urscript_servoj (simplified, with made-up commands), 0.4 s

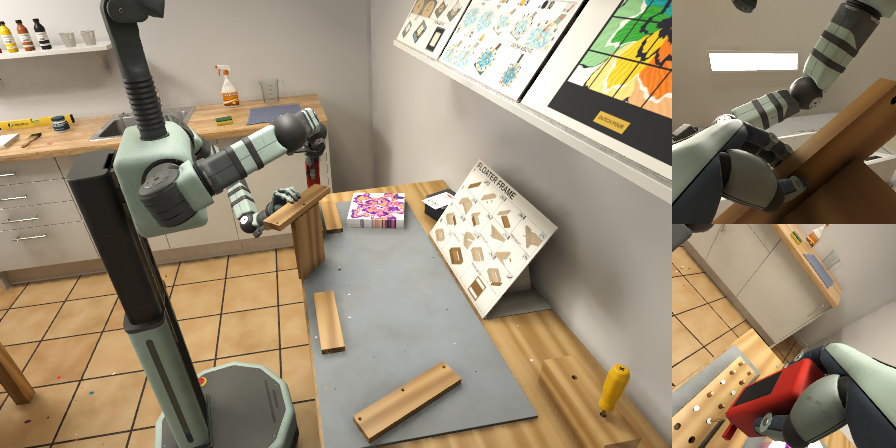R joints 107 -7 70 71 36 -22 -77, 479 183 221, -3 -1 -100, 16 99 -1, 35, tips 11 13 104, 17 60 105, 3 61 105, -11 60 103. L joints 38 35 76 104 -68 -36 -129, 369 -18 232, 47 -87 12, 6 -10 -99, 11, tips 13 -27 104, 20 -51 106, 4 -52 105, -11 -52 101. Torso joints 834. Base. Camera 185 -1081 816, 24 82 -53, 95 -32 -7
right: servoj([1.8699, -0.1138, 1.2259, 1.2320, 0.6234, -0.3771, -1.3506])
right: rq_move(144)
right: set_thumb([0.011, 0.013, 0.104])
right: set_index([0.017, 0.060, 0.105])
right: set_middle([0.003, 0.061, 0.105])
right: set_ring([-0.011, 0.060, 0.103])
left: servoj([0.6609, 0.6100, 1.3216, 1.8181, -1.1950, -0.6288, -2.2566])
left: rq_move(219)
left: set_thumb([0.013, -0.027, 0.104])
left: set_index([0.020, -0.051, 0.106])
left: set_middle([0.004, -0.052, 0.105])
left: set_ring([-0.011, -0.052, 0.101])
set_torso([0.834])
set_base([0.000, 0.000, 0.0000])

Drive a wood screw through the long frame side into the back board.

right: servoj([1.8556, -0.1167, 1.2153, 1.2275, 0.6130, -0.3691, -1.3558])
right: rq_move(191)
right: set_thumb([0.018, 0.066, 0.075])
right: set_index([0.017, 0.028, 0.089])
right: set_middle([0.004, 0.044, 0.098])
right: set_ring([-0.010, 0.052, 0.101])
left: servoj([0.6600, 0.6082, 1.3220, 1.8149, -1.1949, -0.6300, -2.2561])
left: rq_move(254)
left: set_thumb([0.017, -0.063, 0.084])
left: set_index([0.015, -0.025, 0.093])
left: set_middle([0.004, -0.040, 0.100])
left: set_ring([-0.011, -0.048, 0.100])
set_base([0.000, 0.000, 0.0002])
